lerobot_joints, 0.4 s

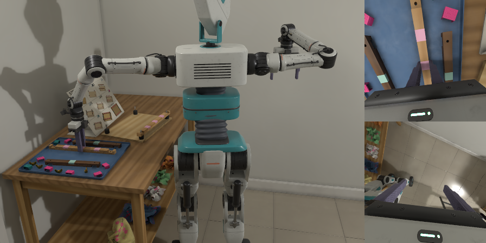R joints 51 93 -29 120 -76 108 -151, 310 -429 1076, 0 0 -100, 0 -100 0, 128. L joints 69 117 -120 85 109 -43 34, 71 684 780, 0 0 -100, 98 -22 0, 26. Torso joints 392. Base. Camera -1666 120 1623, 93 1 -38, 0 -100 -3
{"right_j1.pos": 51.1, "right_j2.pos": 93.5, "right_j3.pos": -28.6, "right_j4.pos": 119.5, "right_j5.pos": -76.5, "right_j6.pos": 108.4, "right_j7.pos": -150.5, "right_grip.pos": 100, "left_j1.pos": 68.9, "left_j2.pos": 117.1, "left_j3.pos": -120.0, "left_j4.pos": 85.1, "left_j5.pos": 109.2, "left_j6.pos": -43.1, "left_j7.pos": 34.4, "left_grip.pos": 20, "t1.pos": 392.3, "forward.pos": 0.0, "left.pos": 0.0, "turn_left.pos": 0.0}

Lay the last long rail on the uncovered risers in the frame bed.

{"right_j1.pos": 51.1, "right_j2.pos": 93.6, "right_j3.pos": -28.7, "right_j4.pos": 119.5, "right_j5.pos": -76.4, "right_j6.pos": 108.2, "right_j7.pos": -150.6, "right_grip.pos": 100, "left_j1.pos": 64.8, "left_j2.pos": 122.4, "left_j3.pos": -112.2, "left_j4.pos": 91.7, "left_j5.pos": 106.5, "left_j6.pos": -46.7, "left_j7.pos": 35.8, "left_grip.pos": 0, "t1.pos": 392.3, "forward.pos": -0.1, "left.pos": 0.0, "turn_left.pos": 0.0}
